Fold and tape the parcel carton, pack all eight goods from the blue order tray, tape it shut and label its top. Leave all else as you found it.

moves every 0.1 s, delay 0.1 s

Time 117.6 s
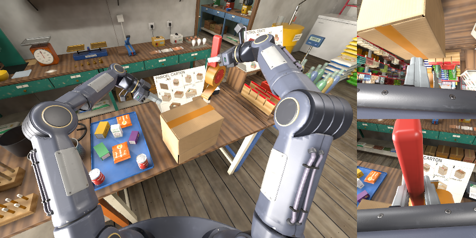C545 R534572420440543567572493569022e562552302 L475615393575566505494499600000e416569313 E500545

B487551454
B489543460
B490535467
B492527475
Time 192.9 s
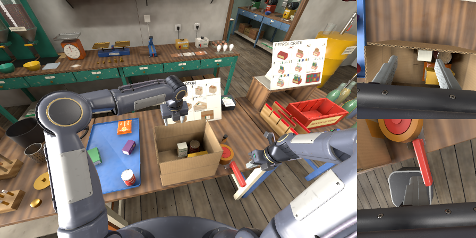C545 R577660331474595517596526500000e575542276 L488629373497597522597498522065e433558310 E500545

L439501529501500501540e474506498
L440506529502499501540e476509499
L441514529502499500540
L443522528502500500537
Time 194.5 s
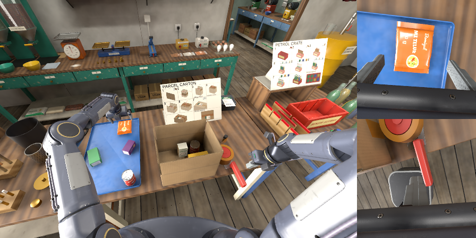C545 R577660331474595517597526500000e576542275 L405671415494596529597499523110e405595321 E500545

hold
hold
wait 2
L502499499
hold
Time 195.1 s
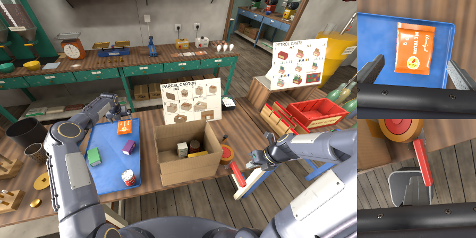C545 R577660331474595517597526500000e576542275 L405671415494596529597499523110e405596322 E500545

hold
hold
L496514506500501500500
L493530511500502500500
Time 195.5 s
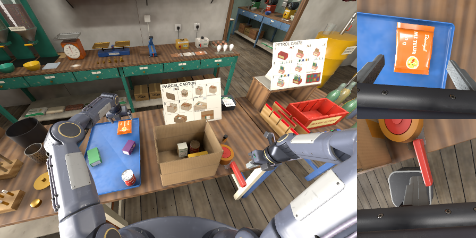C545 R577660331474595517597526500000e576542276 L405671415494596529597499523110e405596322 E500545

L495540510500502500500
L497538506
L499531501501501500500
L499523499
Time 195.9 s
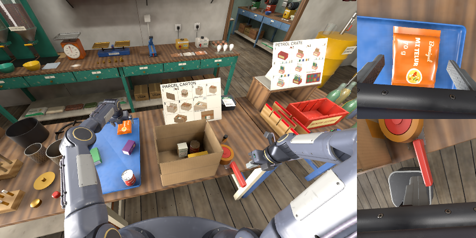C545 R577660331474595517597526500000e576542275 L403685419495596529598499520110e408609326 E500545

L500511499
L500504499
hold
L500499499500500500475
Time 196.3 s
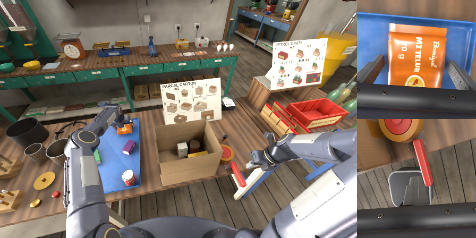C545 R577660331474595517597526500000e576542275 L403692419495595529598499520110e408613327 E500545

hold
hold
hold
hold
hold
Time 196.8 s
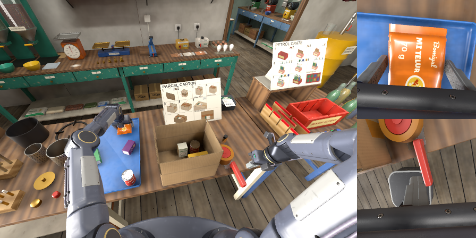C545 R577660331474595517597526500000e576542275 L403692420495595529598499520099e409613327 E500545

hold
hold
L502472497500499500494
L506445494500497500500
L516434487500489500500e497449488
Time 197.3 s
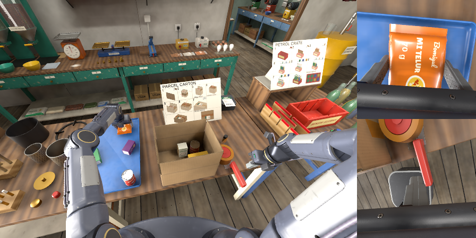C545 R577660331474595517597526500000e576542275 L403691419495596529598499520090e408610327 E500545

L526441478500481500500e501447486
L533448473500478500500
L537450471500477500500
L537453470499477500500
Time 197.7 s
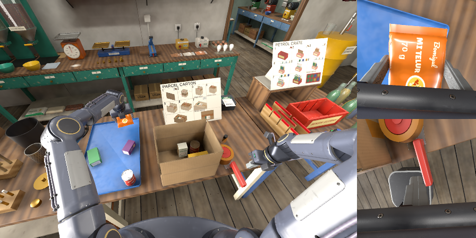C545 R577659331474595517596526500000e576542275 L413663412488595528591499542089e408586320 E500545

L537454470499477500500
L538454469499476500500
L540453468500476500500
L542458467500477500500e521476488
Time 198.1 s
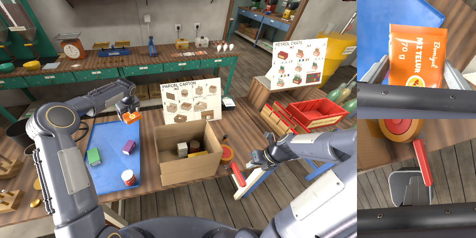C545 R577659331474595517597526500000e576542275 L429644399479595522571499570089e417569314 E500545

L545465464499477500500
L549476461499476499500
L552486459500476499500
L553494458500477500500
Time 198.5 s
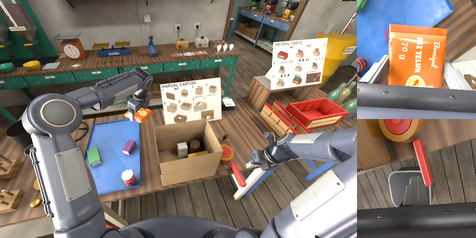C545 R577659331474595517597526500000e575542275 L445630387474595515547499588089e426559309 E500545

L555497458499477500500
L554499458499477500500e527496502
L553501458500477500500e526498502
L553505456500476500500
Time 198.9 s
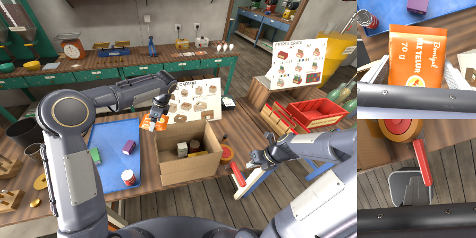C545 R577659331474595517596526500000e575542276 L470627368470595504511499599089e437555307 E500545

L548513458500478500500
L534530463500484499500
L516548470500492499500
L502560477e504512513
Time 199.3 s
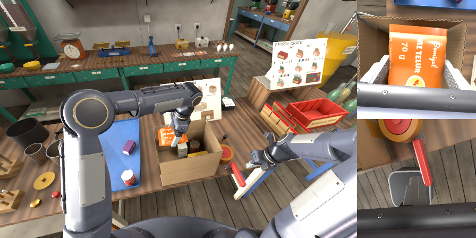C545 R577660331474595517596526500000e575542276 L490634351470595495481499598089e448554308 E500545

L495564485e503517518
L494564491e507522520
L496565494e517523519
L498563496e531520512
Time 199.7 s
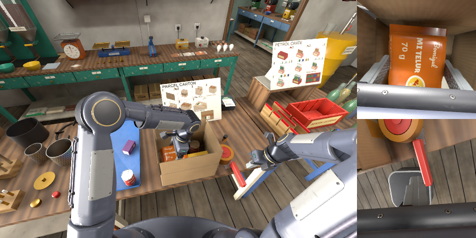C545 R577660331474595517596526500000e575542276 L490661344470595494478499598089e451561314 E500545

L499557498e540517506
L499547499e539516503
L499534500e530513501
L499519500e517508500
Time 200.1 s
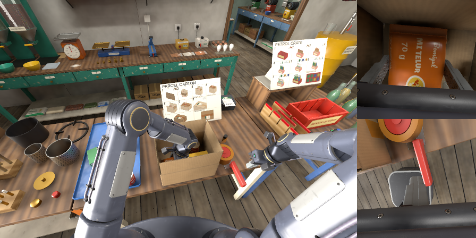C545 R577659331474595517596526500000e575542275 L489686343470595494478499598089e465569318 E500545

L499505499
hold
hold
hold
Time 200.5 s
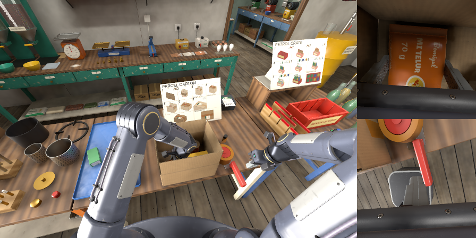C545 R577659331474595517596526500000e575542276 L489691343471595495478499598089e470571318 E500545

hold
L498499499
hold
L498500500
hold
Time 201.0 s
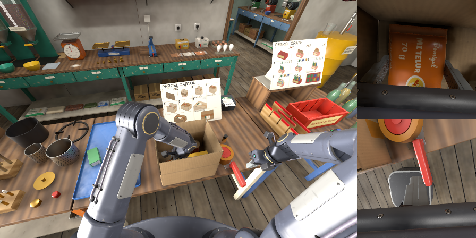C545 R577659331474595517596526500000e575542276 L489690343471595495478499598089e470571318 E500545

L499499499
hold
L499499499500499500513
hold
L499500499500500500500
hold
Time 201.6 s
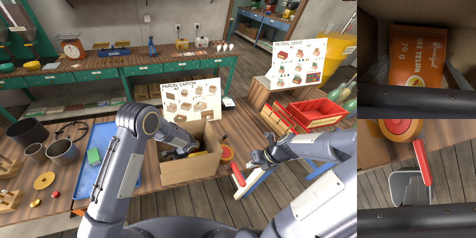C545 R577659331474595517596526500000e575542276 L489691343471595494478499597090e470571318 E500545

L499484499e501489492
L499457499e495472480
L500437499
L500432499
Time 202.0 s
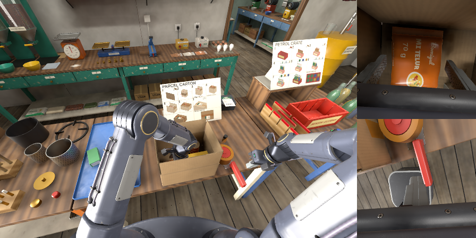C545 R577660331474595517596526500000e575542275 L489683343471595494478499598102e469565314 E500545

L500432501500502500500
L502431503500505499500
L501434505500509498500
L499432508500513497500e474482480
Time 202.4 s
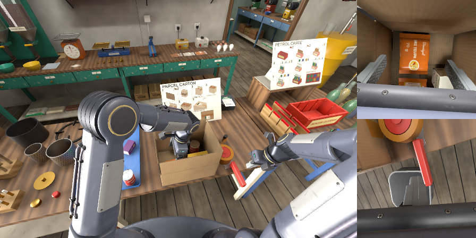C545 R577660331474595517596526500000e575542276 L489654344471596496481499598102e461552302 E500545

L484443509500516496500
L461461510500516496500
L443479509500516496477
L434491507499517496500
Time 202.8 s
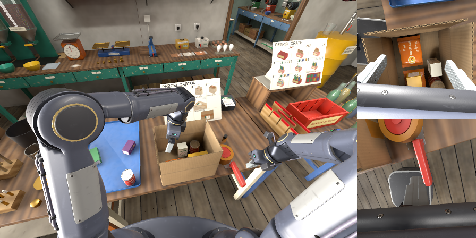C545 R577660331474595517596526500000e575542276 L483631348477597502503499600102e447544293 E500545

L432500505499517496500
L434507505499516497500
L435514505499516497500
L437520505499516496500
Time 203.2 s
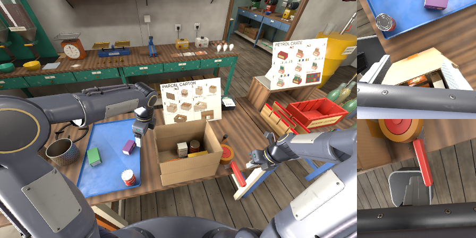C545 R577659331474595517596526500000e575542276 L455630351483598506527499596083e430541284 E500545

L438526504498517496500
L441528504498516497500
L442530504498516497500
L440531504498517497500
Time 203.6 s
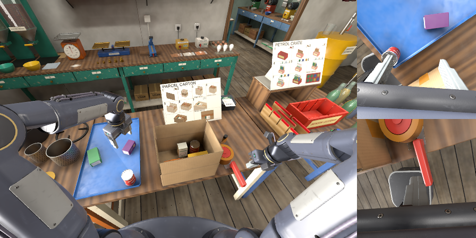C545 R577659331474595517596526500000e575542276 L429640353491599506549499587079e420543283 E500545

L441530503498517497500
L441530503498516497500
L441530503498516497500e470525516
L442530504497517497500e468529516
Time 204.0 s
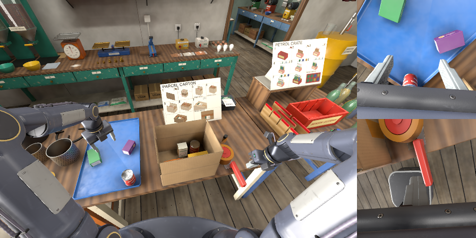C545 R577659331474595517596526500000e576542276 L407652355496600504567499575079e411550288 E500545

L446528503497515498500
L453524502498513499500
L469516501499509499500
L486507500
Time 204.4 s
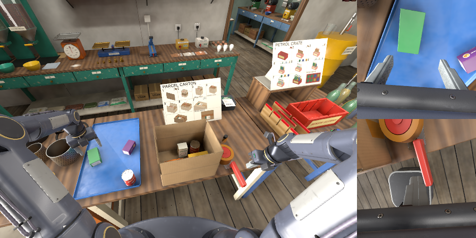C545 R577660331474595517597526500000e576542276 L381666356501600500583499556079e399563295 E500545

hold
L501498499
hold
hold
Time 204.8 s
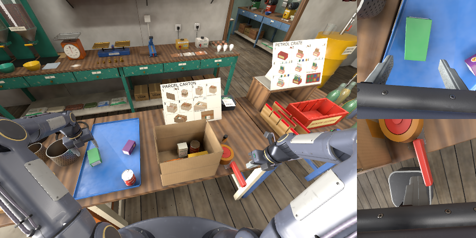C545 R577660331474595517597526500000e576542276 L377668357502600499585499553079e397565296 E500545

hold
L502499499
hold
hold
hold
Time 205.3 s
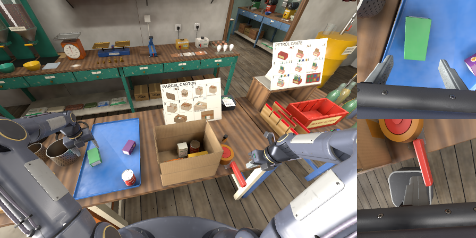C545 R577660331474595517597526500000e576542276 L377668357502600499585499553079e397565296 E500545

L497515505
L494531509
L494540508
L496537504
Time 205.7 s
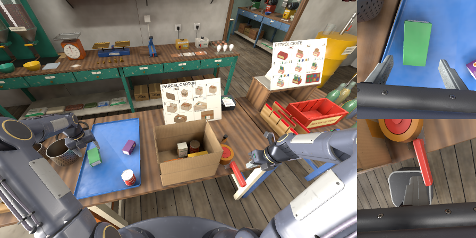C545 R577660331474595517597526500000e576542276 L376672358502600499585499553079e395570299 E500545

L499530500
L500523499501501501500
L501512500
L501503499
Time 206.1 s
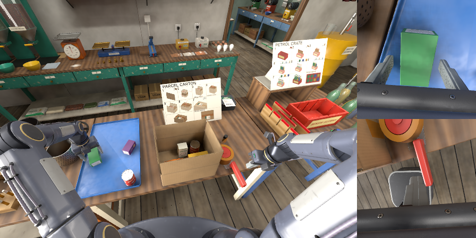C545 R577660331474595517597526500000e576542276 L375687360502600499585499553079e393578304 E500545

hold
L500499499500500500471
hold
hold
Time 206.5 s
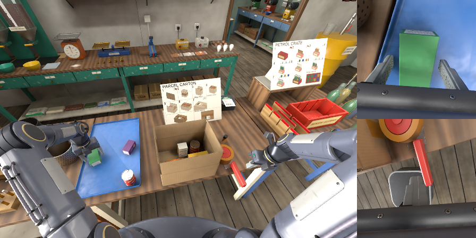C545 R577660331474595517597526500000e576542276 L375689360501600500585499552079e393579305 E500545

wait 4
L501499499500500500494
hold
hold
L504471499500499500500
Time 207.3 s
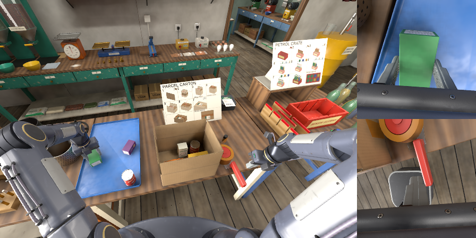C545 R577660331474595517597526500000e576542276 L375689360501600500585499552055e393579305 E500545

L510444498500497500500
L526435498501491500500
L543447495500485500500
L554454495499482500500e526466484
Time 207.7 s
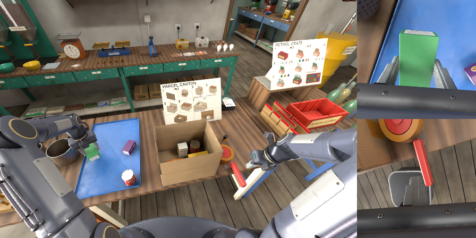C545 R577660331474595517597526500000e576542276 L378675360501600500583499555055e398567299 E500545

L558459495499481499500
L558462494500481499500
L558461494500481500500
L558461494500482500500
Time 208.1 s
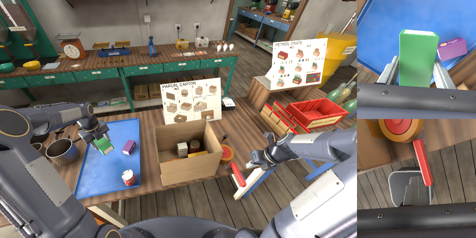C545 R577659331474595517597526500000e576542276 L404654358502600500563499578055e410553292 E500545

L559462495500482500500
L558462495500481499500
L558462494500481499500
L561465494500481500500
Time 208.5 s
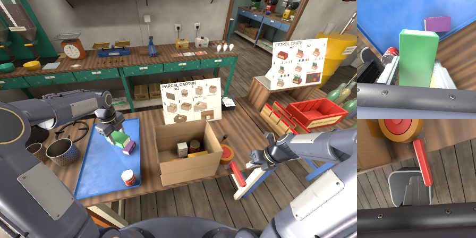C545 R577660331474595517597526500000e575542276 L425640356501600500543499590055e419545285 E500545

L562471494500482500500
L563480494500482500500
L566488494500481499500
L570495493500481499500
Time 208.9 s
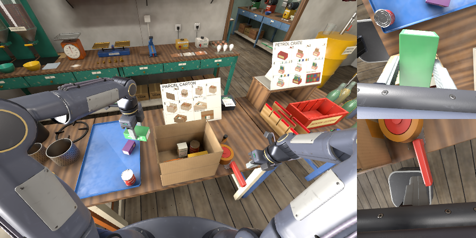C545 R577660331474595517597526500000e575542276 L454626354501600501513499599055e427542284 E500545

L568499493500482500500e528503516
L564510490500482500500
L556524488500484499500
L533543485501490499500
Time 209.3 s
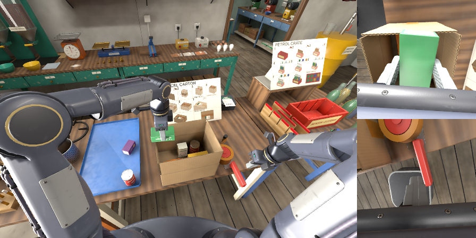C545 R577660331474595517597526500000e575542276 L480626351500600501490499599055e439543290 E500545

L510557485
L496565486
L492567489
L494566493
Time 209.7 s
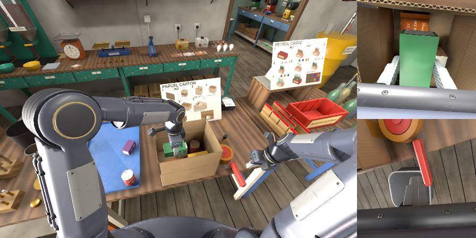C545 R577659331474595517596526500000e575542276 L492646346501600501478499597055e448546297 E500545

L497560496500500500500e517525531
L498550498
L498537499
L498519499
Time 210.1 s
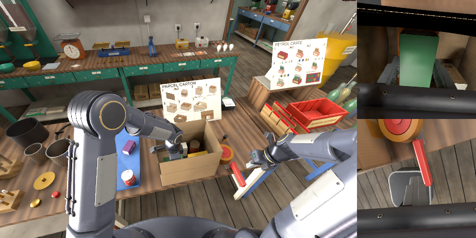C545 R577660331474595517596526500000e575542276 L491675343500600501478499597055e455556308 E500545

hold
hold
hold
hold
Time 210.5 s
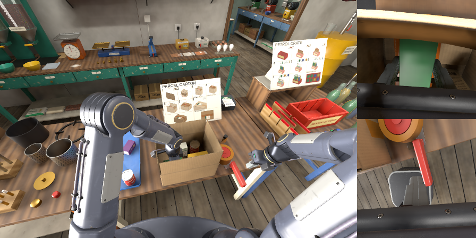C545 R577660331474595517596526500000e575542276 L490681343501600501478499597055e457558311 E500545

hold
L499499499
L498499499
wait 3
L499500499500500500513
hold
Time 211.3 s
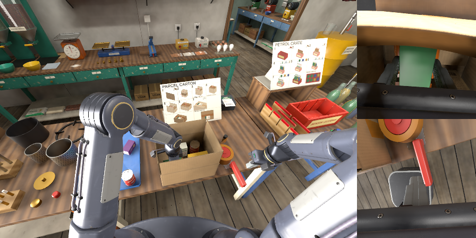C545 R577660331474595517596526500000e575542276 L490681343501600501478499597055e457558311 E500545

hold
hold
hold
hold
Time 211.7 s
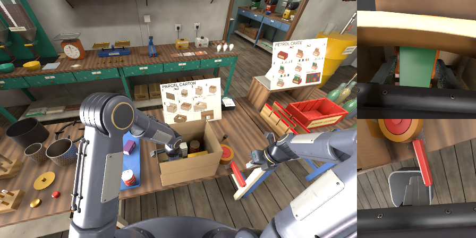C545 R577660331474595517596526500000e575542276 L490681343501600501478499597068e457558311 E500545

L500484499
L500457499
L500436500500502500500
L501431501500506500500
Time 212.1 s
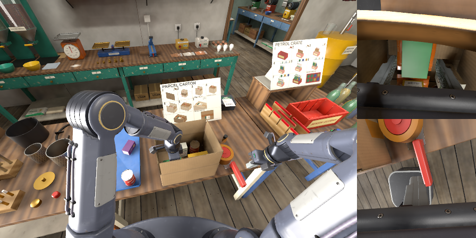C545 R577660331474595517596526500000e575542276 L490669343501600501478499597068e454554306 E500545

L502431503500514500500e475482475
L503431506500525500500
L492439511499533500500
L473450517499536500500
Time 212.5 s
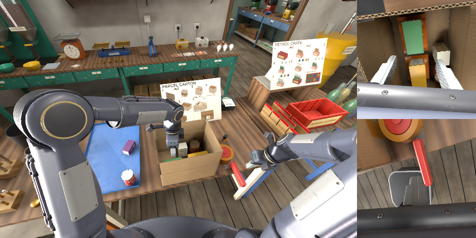C545 R577660331474595517596526500000e575542276 L491640346501600502505498600068e444545295 E500545

L454467522500535500500
L442484523500535500500
L436498523500535501500
L436504522500535501500
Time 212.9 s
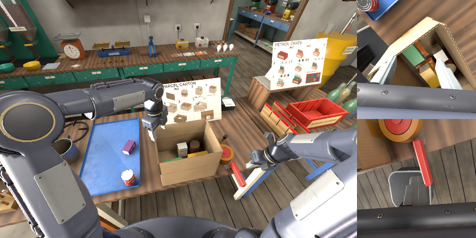C545 R577660331474595517596526500000e575542276 L471629355502600500553499584068e432545292 E500545

L438513521500535500500
L442526520500535500500
L451539517500535500500
L457548514500535501500e478524521
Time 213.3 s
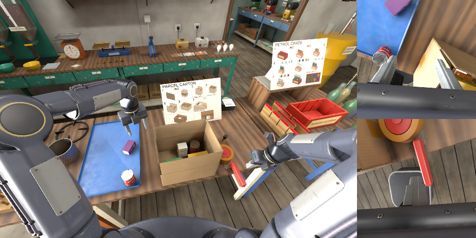C545 R577660331474595517596526500000e576542276 L446637364502600499588499547068e422549295 E500545

L461553513501535501500
L463555512501535500500
L466551511500533500500
L471543509500529500500
